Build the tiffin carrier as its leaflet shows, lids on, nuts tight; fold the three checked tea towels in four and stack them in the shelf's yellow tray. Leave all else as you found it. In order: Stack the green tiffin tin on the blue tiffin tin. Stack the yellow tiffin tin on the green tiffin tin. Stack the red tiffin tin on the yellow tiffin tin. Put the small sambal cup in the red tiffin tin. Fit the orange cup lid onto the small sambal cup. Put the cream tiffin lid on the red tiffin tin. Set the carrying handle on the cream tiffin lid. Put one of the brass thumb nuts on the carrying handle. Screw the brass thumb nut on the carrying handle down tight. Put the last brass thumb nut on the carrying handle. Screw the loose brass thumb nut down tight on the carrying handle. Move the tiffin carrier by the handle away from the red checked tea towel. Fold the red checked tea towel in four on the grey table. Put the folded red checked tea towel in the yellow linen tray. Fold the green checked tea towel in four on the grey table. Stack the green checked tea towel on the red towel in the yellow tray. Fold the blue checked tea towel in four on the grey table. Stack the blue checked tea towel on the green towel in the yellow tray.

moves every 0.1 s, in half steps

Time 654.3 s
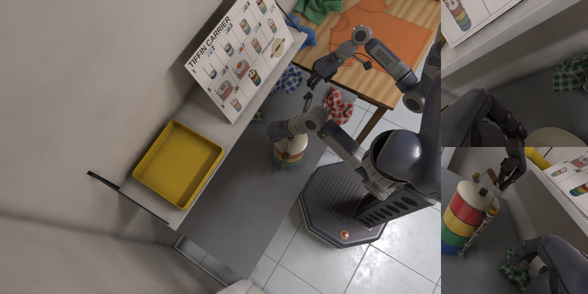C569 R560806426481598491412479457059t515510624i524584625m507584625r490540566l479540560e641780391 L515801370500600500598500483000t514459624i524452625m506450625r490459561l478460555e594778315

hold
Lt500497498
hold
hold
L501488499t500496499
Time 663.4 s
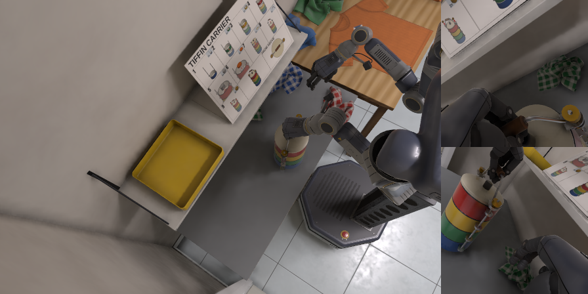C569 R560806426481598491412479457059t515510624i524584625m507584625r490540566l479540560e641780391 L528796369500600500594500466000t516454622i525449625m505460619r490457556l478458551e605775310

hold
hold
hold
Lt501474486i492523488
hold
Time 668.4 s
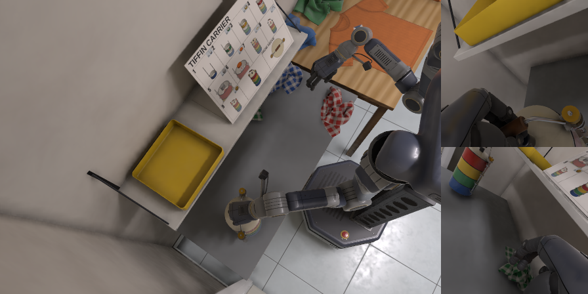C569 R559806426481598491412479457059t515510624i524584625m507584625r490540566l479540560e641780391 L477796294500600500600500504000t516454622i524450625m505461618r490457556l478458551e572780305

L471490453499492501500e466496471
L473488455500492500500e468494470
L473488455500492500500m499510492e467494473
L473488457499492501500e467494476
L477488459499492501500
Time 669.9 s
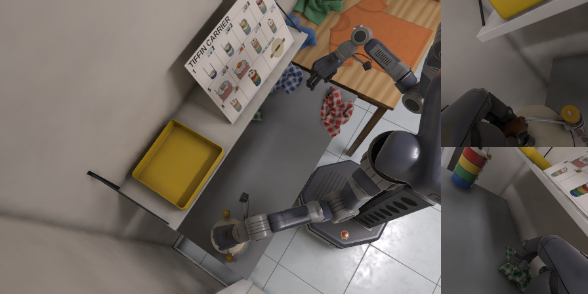C569 R559806426481598491412479457059t515510624i524584625m507584625r490540566l479540560e641780391 L464800277500600500599500514000t516454622i524450625m505462617r490457556l478458551e560778296

hold
hold
hold
L507486505
hold
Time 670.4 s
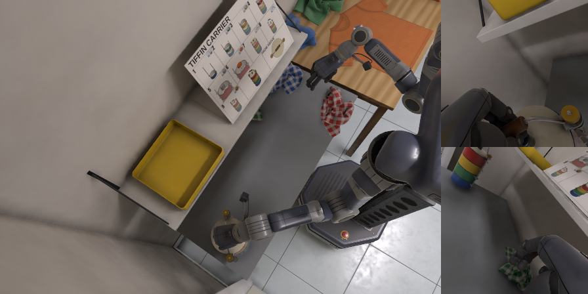C569 R559806426481598491412479457059t515510624i524584625m507584625r490540566l479540560e641780391 L465799277500600500599500514000t516454622i524450625m505462617r490457556l478458551e560778296

L505486503
hold
hold
hold
L504492502
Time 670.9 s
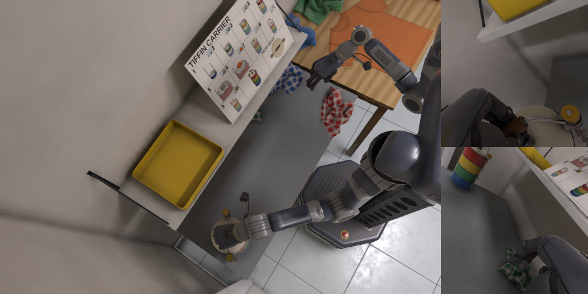C569 R559806426481598491412479457059t515510624i524584625m507584625r490540566l479540560e641780391 L465799277500600500599500514000t516454622i524450625m505462617r490457556l478458551e560778296

L504494502
L504496502
L504494502
L504494502
L504494502
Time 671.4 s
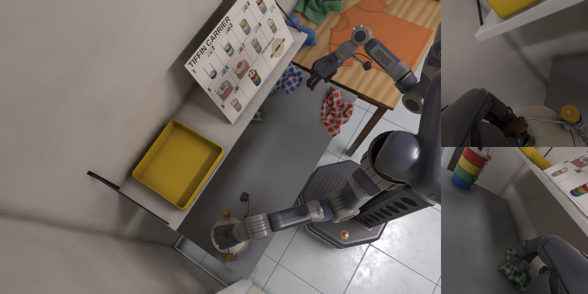C569 R559806426481598491412479457059t515510624i524584625m507584625r490540566l479540560e641780391 L464801277500600500599500514000t516454622i524450625m505462617r490457556l478458551e561778297

L506494500
hold
Lt500475487m499509493
hold
hold
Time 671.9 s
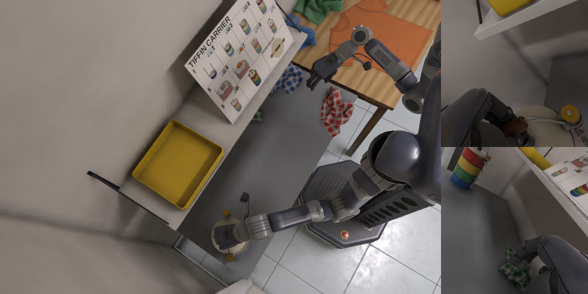C569 R559806426481598491412479457059t515510624i524584625m507584625r490540566l479540560e641780391 L465801277500600500599500514000t516454622i524450625m505462617r490457556l478458551e561778297

L504496502t499486494i496514493m500505496
Lt500499500i500501500m500501500
L504492502t500502500i501500500m500499500
Lt500503500i503500499m500497500
Lt499503500i501498499m500497500
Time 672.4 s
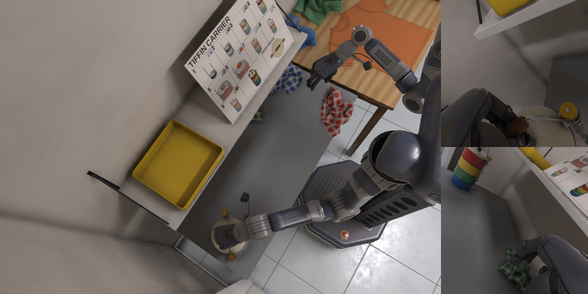C569 R560806426481598491412479457059t515510624i524584625m507584625r490540566l479540560e641780391 L465801277499600500599501514000t517457622i524447626m505459618r490457556l478458551e561778297

Lt498508500i501491499m500488502r500501502l500501501
Lt498522502i502483500m501477505r500503503l500502504
Lt498531502i500477500m501461505r500502507l501503504
Lt499522501i499481500m501468504l501501505
Lm501483502r500500503
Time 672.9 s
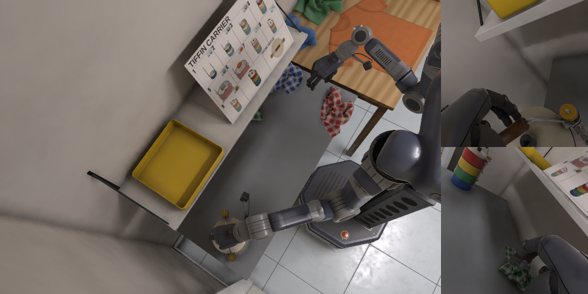C569 R560806426481598491412479457059t515510624i524584625m507584625r490540566l479540560e641780391 L465801277499600500599501514050t515486624i524422625m506420624r490459562l478461556e561778297

Lt500502500i499496500r500500502l501500502
Lm500501501r500500502l500500502
hold
Lr500500502l500500502
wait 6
L501500499
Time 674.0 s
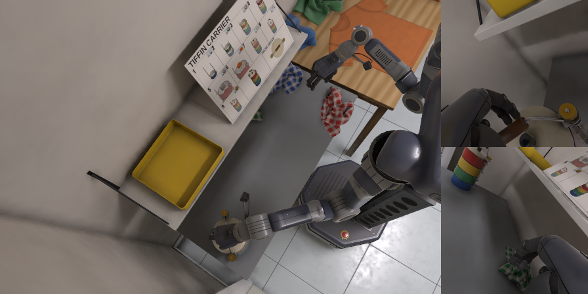C569 R560806426481598491412479457059t515510624i524584625m507584625r490540566l479540560e641780391 L465801277500600500599500514052t515486624i524420625m506420625r490459566l478461559e561778297

hold
hold
hold
R504500502500502500500 L503484500
R505502503 L503470500
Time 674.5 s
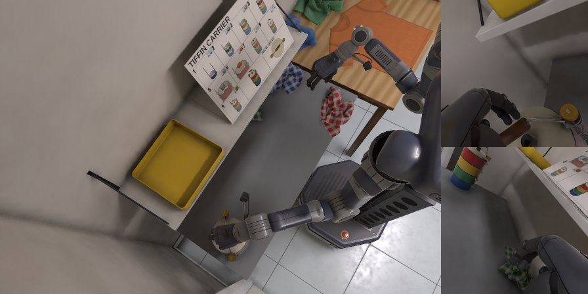C569 R560806426481598491412479457059t515510624i524584625m507584625r490540566l479540560e641780391 L465799277499600500599501514052t515486624i524420625m506420625r490459566l478461559e560778296

R508504506499504499500 L503460500
R508506509499508499500 L503456500
R508508509501508499500 L505454503
R511510509501508499500 L511454509500504500500
R512512511500512497500 L530468530500514500500
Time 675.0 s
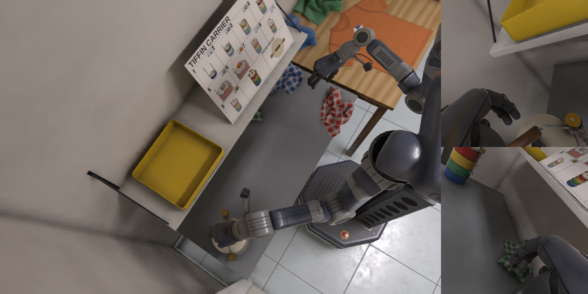C569 R561808428482598492409480463059t515510624i524584625m507584625r490540566l479540560e642780390 L465789278499600500599501513052t515486624i524420625m506420625r490459566l478461559e557777294

R513512515500514497500t500501500i500499500m500499500 L548486551500524500500t500499500
R515514516500514497500 L560498564500530500500i500501500m500501500
R516516518500514497500t500502500m499500500 L564500569499532499500i500501500m500500501
R516516518499516499500t500501500m500499500e518496500 L566502570499532499500t500495500i500503500m500502500
R515516516500516497500t500502500i500499500 L564506571501532499500t500499500i500501500
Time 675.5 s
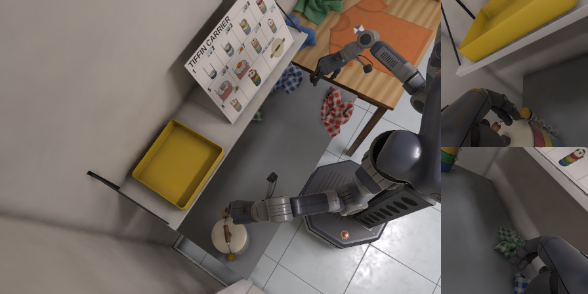C569 R565812433484599494404483477057t515511624i524583625m506583625r490540566l479540560e646779389 L482788297499600499598500483048t515484624i524422625m506421625r490459566l478461559e568780302

R513516515500516497500t500501500 L563510570501530499500t500495500i500503500m500503499
R515516516500516497500 L561514571501528499500t500501500i500500501m500501500
R516516515500516497500m500499500 L559520571500526500500i500500501
R515516516500516497500t500501500 L557526570500524500500i500499500
R515516516500516497500t500506500i499497500m500498500r500500499l500500499 L556530571501524499500
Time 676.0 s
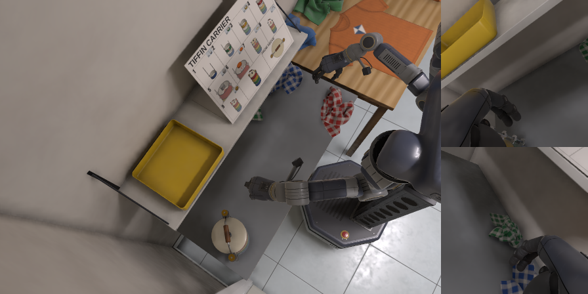C569 R569817438486599497401486493055t515512624i524582625m507582625r490540566l479540560e650778387 L499793316499600499591500458047t515484624i524422626m506422625r490459566l478461559e585780313

R515516516499516496500t500501500i500499500m499500500r500500501l500499500 L553532571501522499500i500500499e567484542
R515516516499516496500i500499500m500499500r500500501 L553534568500520500500e569480540
R515516516500516497500m500499500r500500501 L553534568500520500500e569476532
R515516516502516496500i500499500 L554536569500522500500
R515516516502516496500t500501500 L553536568500522500500t500499500
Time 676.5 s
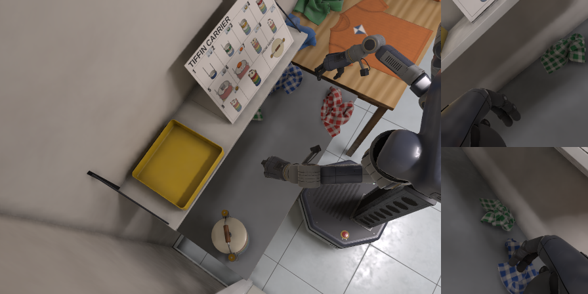C569 R573822443490599498401490508052t515513624i524580625m506580625r490540567l479539560e652778386 L513803336500600499581500441047t515484624i524422625m506422625r490459566l478461559e604774321

R515516516500516497500t500501500m500499500 L553536568500520500500i500501500
R512514513500514497500 L549532564501518499500
R508508506501508499500 L529520538501512499500e526490484
L509506510e506502468
R500498497500500500500 Le498508462
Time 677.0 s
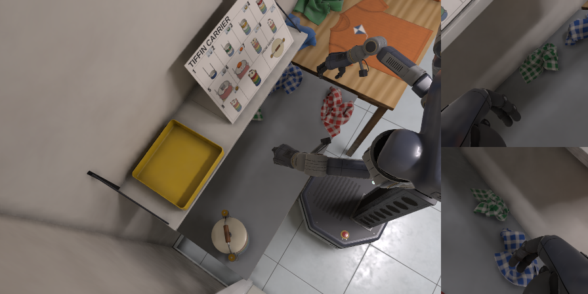C569 R575825445491600499402491516051t515514624i524580625m506580625r490540567l479539560e654777385 L521809347500600499573499432046t515483624i524423625m506422625r490459566l478461559e613770318

Le495508461
Le495508461
Le493506463
R503500500 L504500502e495506464
R505506506500506500500i500499500 L519512524500508500500e503500470
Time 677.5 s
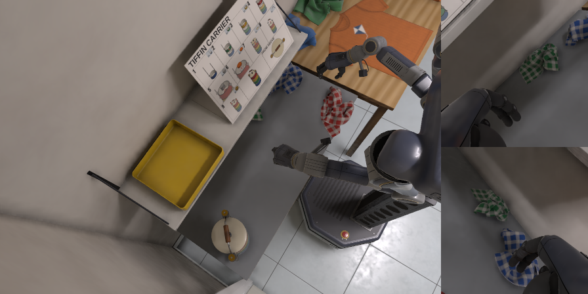C569 R575825445491600499402491517051t515514624i524580625m506580625r490540567l479539560e653777385 L522809347500600500573500432046t515483624i524423625m506422625r490459566l478461559e612771308

R511512512500514497500t500501500m500499500 L538526552500516500500m500501500
R513516515500516497500t500504500i500498500m500498500r500500499 L552534566500520500500
R515516516500516497500t500501500i500499500m500499500 L554534569500520500500
R515516516499516496500 L554534569501522501500
R515516516500516497500 L553536571501522501500
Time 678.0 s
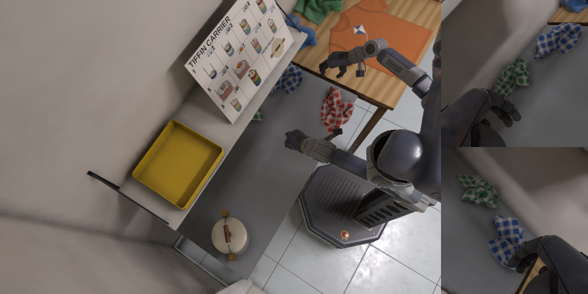C569 R578829450494600499405494530048t515516624i524578625m506578625r490540566l479539560e654777384 L534817364500600500560500420046t515483624i524423625m506423625r490459566l478461559e614770302

R513516515500516497500i500499500m500499500 L552536569500520500500
R513516515500516497500t500501500 L550534568500520500500e487508498
R512516516502516496500t500504500i500498500m500498500 L553534568500522500500
R513516515502516496500t500501500i500499500m500499500 L552534569501520499500i500501500m500501500
R512514513500514497500t500504500i500498500m500498500 L550538568503518500500t500496500i500502500m500502500
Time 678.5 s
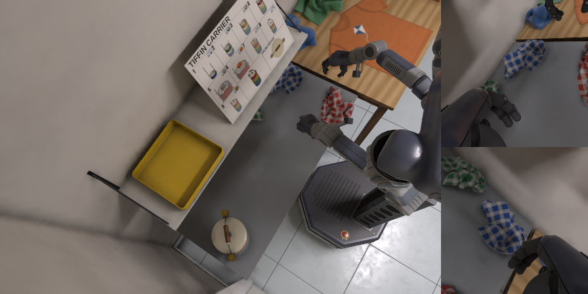C569 R582834455497600500411498545044t515518624i524577625m506577625r490540566l479539560e653777384 L550828385500600499542499409045t515483624i524423625m506423625r490459566l478461559e608773301

R511514512500512497500t500499500i500500501m500500501 L547540568501518501500t500499500i500501500m500501500
R509510510500512497500i500500501m500501500 L545544568500514500500
R508508509500510497500i500501500m500501500 L540546566501510499500m500499500e441522515
R508508509499508499500i500500499 L535542557501510499500t500501500
R505506506500506500500m500499500 L527536548503508500500
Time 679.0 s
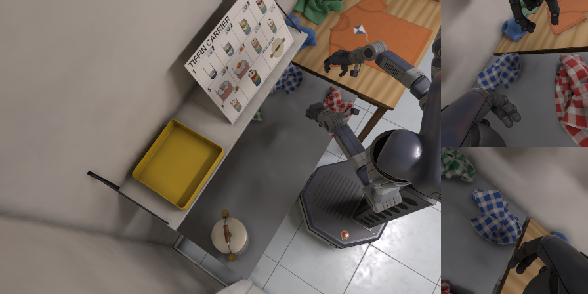C569 R584837458499600499416500554045t515517624i524577625m506577625r490540566l479539560e652777384 L561840403500600499530499405044t515482624i524424625m506424625r490459566l478461559e593779304

R504504504501506499500 L521528535503504500500e364514498
R504502502 L516522521501502499500e344504500
R503500500500502500500 L508514512501502499500e398496509
R501500499 Le463498509
hold
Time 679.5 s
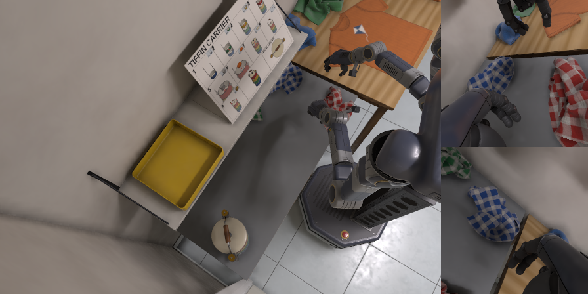C569 R585838459500600500417500556045t515517624i524577625m506576625r490540566l479539560e652777384 L563845408500600500528500404044t515483624i524424625m506423625r490459566l478461559e566780305

hold
hold
L501498499
hold
R497498497
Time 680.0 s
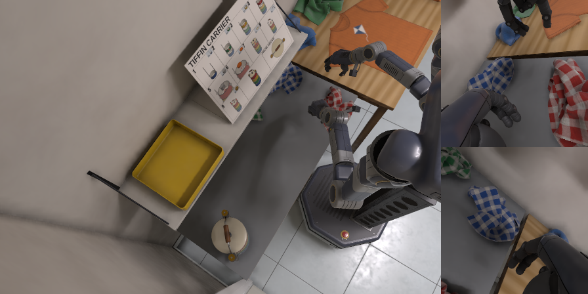C569 R585838459500600500417500556045t515517624i524577625m506576625r490540566l479539560e652778384 L564845408500600500528500404044t515483624i524424625m506423625r490459566l478461559e565780305

R499498496
hold
hold
hold
R500502497500496500500 L501502499500502500500
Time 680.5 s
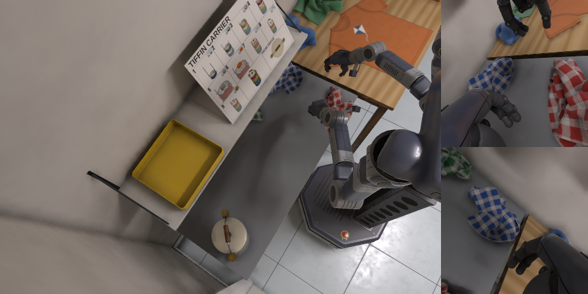C569 R585838458500600500417500555045t515517624i524577625m506576625r490540566l479539560e652777384 L564845408500600500528500404044t515483624i524424625m506423625r490459566l478461559e566780305

R500504497500492500500 L503502500500504500500t500499500
R500506494500486500500t500501500i500499500 L506504500500508500500t500500501
R502508493500480500500i500500501 L506504500500510500500t500499500
R503512492500476500500t501505500i500498500m500497499l500501499 L508506500500510500500m500501500
R503514492500472500500t500500501i500500501m500499500l500501500 L511506501500512500500m501500500
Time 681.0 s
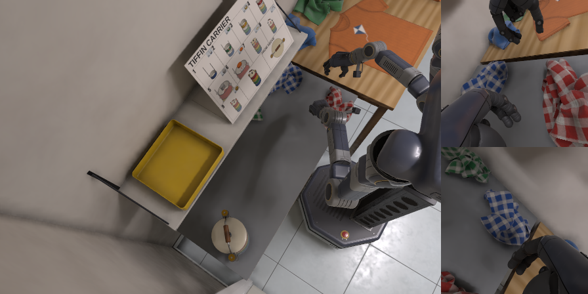C569 R585841457500600500408500540041t515519624i524576625m506575625r490540566l479539559e650778385 L566846409500600500520500402043t515482624i524424625m506424625r490459566l478461559e562779306

R503516492500470500500t500500501i500499500 L514508504500516500500i500501500m500501500
R503516492500470500500t500501500i500499500 L514510504500516500500i500500501
R502516490500470500500t500500499 L514512504500518500500t500495500i500502500m500502500
R502514490500468500500t500501500 L515510505500520500500t500500501i501500500m500500501
R503514492500468500500 L514510504500520500500t500494499i500503499m500503499
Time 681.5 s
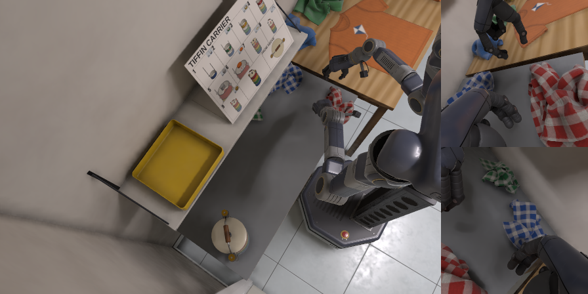C569 R585845455500600499401500514041t515519624i524575626m506575625r490540566l478540560e644780388 L569849410500600499505499400039t515479624i524425625m506425625r490459566l478461559e555778310

R503516492501470499500t500501500i500499500 L515510502501518499500t500501500i500501500m500501500
R502516490501470499500m500499500 L515512502501518499500
R503514492500470500500 L515510505500518500500
R503514492500470500500 L514510504500518500500
R502514490500468500500t500501500i500499500 L513512502500516500500
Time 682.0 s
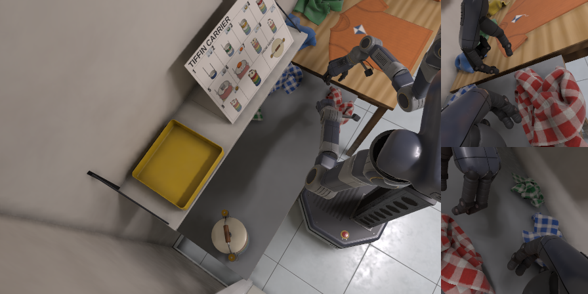C569 R586850453500600500402500482039t515520624i524574626m506574625r490540566l478540560e636781391 L573853411500600499486499401039t515480624i524426625m506426625r490459566l478461559e547775315

R503514492500470500500t500500501 L513516502500514500500
R502516493500472500500t500500501 L508520500500510500500
R502522493500476500500t500499500 L506520500501506499500
R502526493500480500500t500500499m500499500 L503520500
R503530495500488500500 L501518499
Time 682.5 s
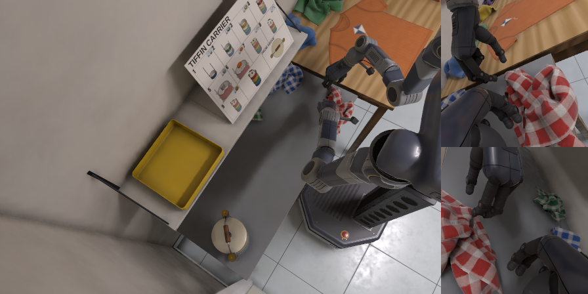C569 R586856452500600500408500460038t515520624i524573626m506574625r490540566l478540560e627780396 L575858412500600500479500402039t515480624i524426625m506426625r490459566l478461559e545773321

R502530496 L500516497
R500526497 L500514497
R501520499 L502512496
R501512499
hold
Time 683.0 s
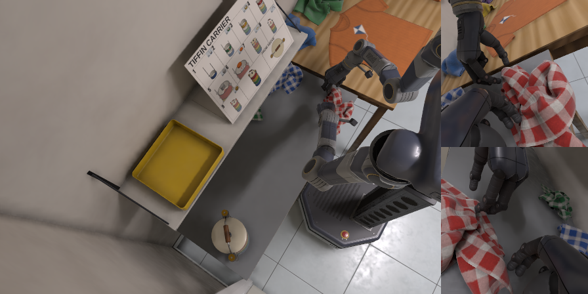C569 R586862452500600500409500459038t515520624i524573626m506573625r490540566l478540560e624780399 L575861412500600500479500402039t515480624i524426625m506426625r490459566l478461559e545773322

L501500499
hold
hold
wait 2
L499500496
hold
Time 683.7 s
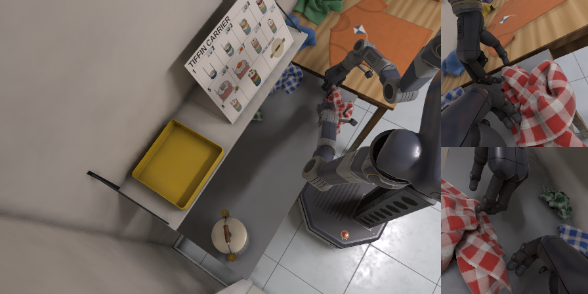C569 R586862452500600500409500460038t515520624i524573626m506573625r490540566l478540560e624780399 L574862412500600500479500402039t515480624i524426625m506426625r490459566l478461559e545773322

hold
L500498497
hold
hold
R502504496t500501500 L504506499t500499500i500501500m500501500
R502510493t500499500i500499500 L509512498
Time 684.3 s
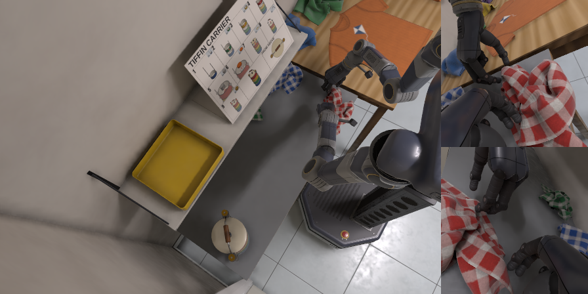C569 R586862451500600500409500459038t515520624i524573626m506573625r490540566l478540560e624780399 L574862412500600500479500402039t515480624i524427625m506426625r490459566l478461559e546773322

R502512490t500504500i500497500m500498500 L510514496t500494499i500503499m500503499
R502512490t500501500i500499500m500499500 L509512498501500501500t500499500i500501500m500501500
R502506493501498499500t500506499i500497499m500497499l500500499 L504508499
Rt500499500i500501500m500501500l500499500
R500500497500500500500m500501500
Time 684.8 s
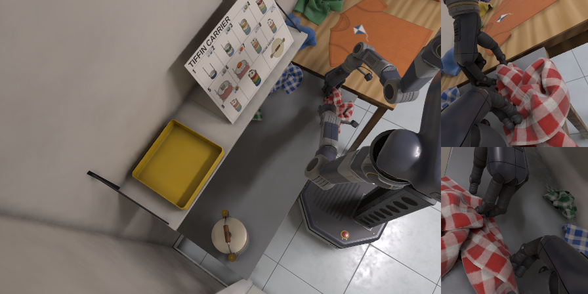C569 R586865450500600500409501459032t515524624i524570625m506571625r490540566l478540559e625780399 L576865412500600500479500402035t515478624i524428625m506428625r490459566l478461559e548774323

R500500497 Lt500501500
hold
hold
R501498499t500503500i500495500m500496500 Lt500496500i500504500m500504500
Rt500504500 Lt500495500i500505500m500505500
Ri500494500m500496500 Li500505500m500505500
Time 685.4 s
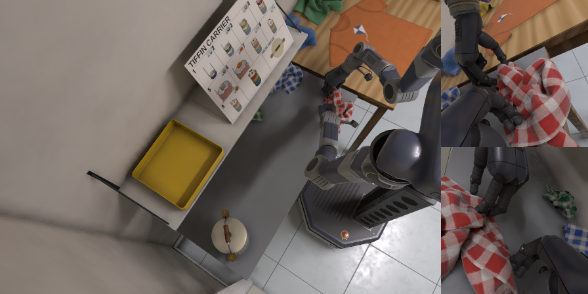C569 R586865450500600500409500459031t515524624i524568626m506570625r490540566l478539560e625780399 L576865412500600500479500402030t515476624i524431625m506431625r490459566l478461559e548774323

Rt500503501i500494500m500496501 Lt500496500i500505500m500505500
Rt500503501i500494500m500496501 Lt500496500i500505500m500505500
Rt500504500i500494500m500495500 Lt500496500i500505500m500505500
Rt500506500i500494500m500494500 Lt500496500i500505500m500505500
Rt500506500i500494500m500494500 Lt500496500i500505500m500505500
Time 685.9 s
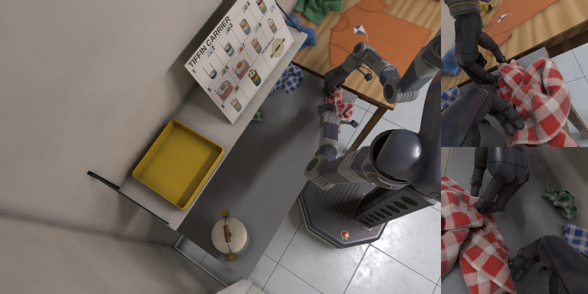C569 R586865450500600500409500459019t515528625i524561626m506564626r490540566l478539560e625780399 L576865412500600500479500402018t515471624i524438625m506437625r490459566l478461559e548774323

Ri500494500m500494500 Lt500496500i500505500m500505500
Rt500505500i500494500m500494500 Lt500496500i500505500m500505500
Rt500506500i500494500m500494500 Lt500496500i500506500m500505500
Rt499506500i500493499m500494500 Lt500495500i500506500m500505500
Rt500506499i500493498m500494499 Lt500495500i500506500m500505500
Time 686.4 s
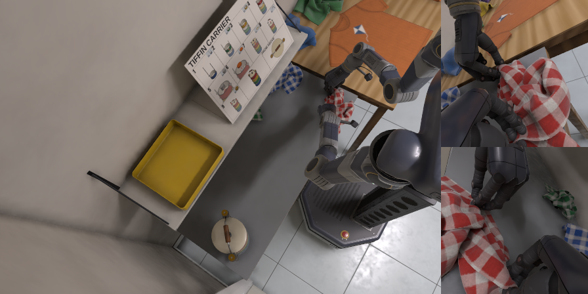C569 R586865450500600500409500459001t515537625i524552626m506554626r490540566l478539560e625780399 L576865412500600500479500402004t515464624i524446626m506446626r490459566l478461559e548774323

Rt500506499m500494499 Lt500495500i500506499m500506500
Rt500507500m500494500 Lt500495500i500506499m500506500
Rt501506498i498497499m500498499 Lt500494500m500506499
Rt502516494i497493497m499493496r500500498l501501498 Lt500492499
Rt503524490i495489495m499489493r500500497 Lt500494499i499501500m499504498
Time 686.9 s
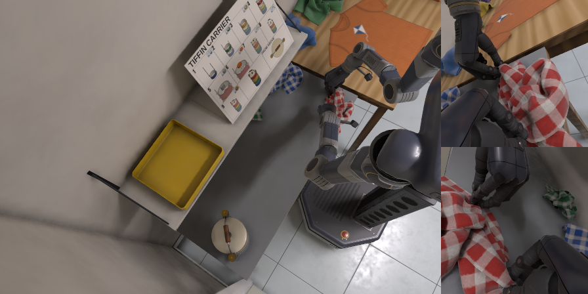C569 R586865450500600500409500459000t514538625i525549625m506551626r490540565l478539559e625780399 L576865412500600500479500402000t516462626i524454624m507449627r490459566l478461559e548774323

Rt503526489i495488494m499488493l501501497 Lt500487495i498504498m498509495r500500499l501500499
Rt503526490i495488495r500500497 Lt501479492i497507497m498513494r500500497l501500497
Rr500500497l500500498 Lt502474489i496510496m498515492
Rl500500498 Lr500500497
Ri499487495r500500497l500500498 Lr500500497l501499498
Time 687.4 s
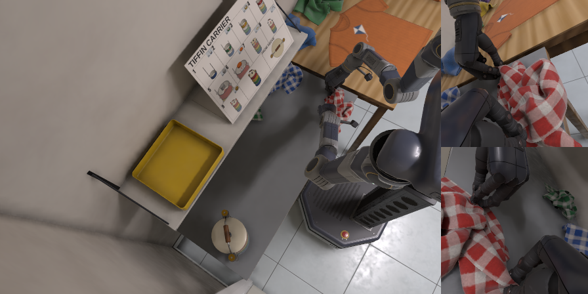C569 R586865450500600500409500459000t514538625i520549625m508550626r490540561l479540555e625780399 L576865412500600500479500402000t515461625i522454624m508450627r490459563l479461556e548774323

Rl500501498 Ll501499498
Rr500501497l500501498 Lr500500497l500499498
Rl500501498 Ll500500498
Ri501487495l500501498 Lr500499497l500500498
Rr500501499l500501498 L500496497l500499498
R500488497 L499486496r500499498
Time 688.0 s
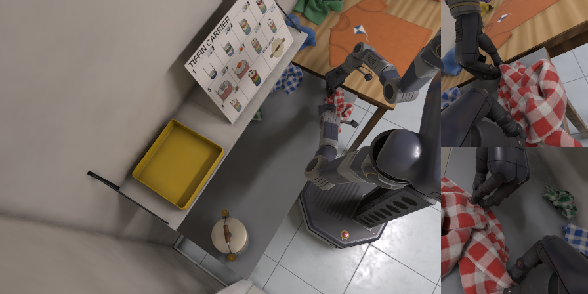C569 R586865450500600500409500459000t514539625i525546624m508550626r490541557l478542551e625780399 L576864412500600500479500402000t515461625i522454624m508450627r490459558l479459552e548774323

R499478496i495491496r499501499 L499474496r500499498l500499499
R498468491r499501499 L495460494l500499499
R496460490 L492450491r499499499
R496454490500502500500r500501499 L488444487499496499500e485498468
R495452488500504500500i498489495 L484444482499492499500e491500463
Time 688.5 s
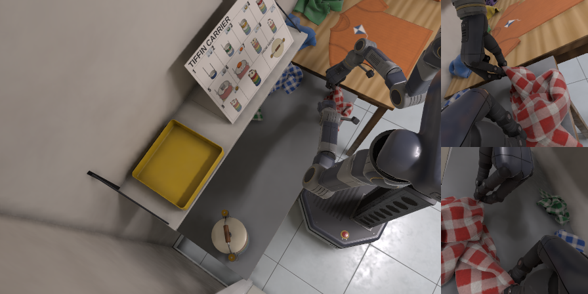C569 R585855448501600500408501460000t513539625i521547625m508550626r490543556l478542551e630781395 L573852410500600500481500402000t515461625i522454624m508450627r490458556l478458551e545774316

R494450484500506500500 L476446473500488500500e504504448
R490448480501510501500 L471448464500482500500e516506440
R486448472501516501500 L464448460500476500500e516504437
R483446469499520501500 L460450455500474500500
R482446468499522501500 L459452454499474501500
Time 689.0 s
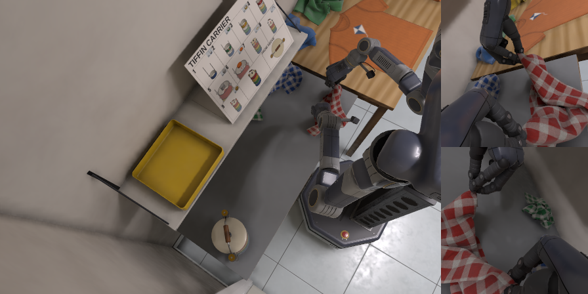C569 R582840442500600500404500473000t513539625i521547625m508550626r490543556l478542551e643780389 L564838400500600501501501400000t515461625i522454624m508450627r489458556l478458551e548775299

R481448466500522500500 L459454454497474500500
R482448465500522500500 L459454454499474499500
R483448467499524501500 L459452454500474500500
R483448467499524501500 L460452455499474501500
R483448467500522500500e538488498 L463452456499474501500
